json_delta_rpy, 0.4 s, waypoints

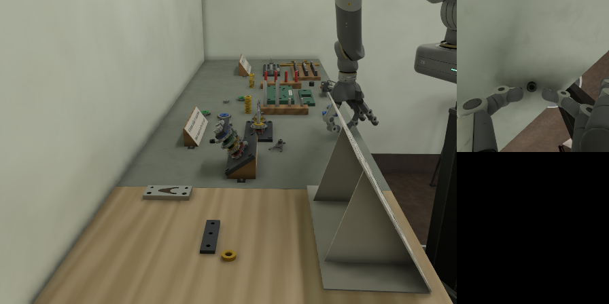R 282 -243 24, 1 0 -100, -98 -20 -1, 32, tips 0 -29 158, 30 124 157, 0 26 160, -30 124 157. Base. Camera 1104 1016 552, -28 -88 -38, -95 31 -3

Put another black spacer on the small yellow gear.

{"arm": {"position": {"x": 0.8, "y": -0.4, "z": -12.9}, "grip": 0.15, "thumb": {"thumb_x": 0.0, "thumb_y": 5.0, "thumb_z": 0.0}, "index": {"index_x": 0.0, "index_y": -0.5, "index_z": 0.7}, "middle": {"middle_x": 0.0, "middle_y": -5.0, "middle_z": 0.0}, "ring": {"ring_x": 0.0, "ring_y": -0.6, "ring_z": 0.3}}}
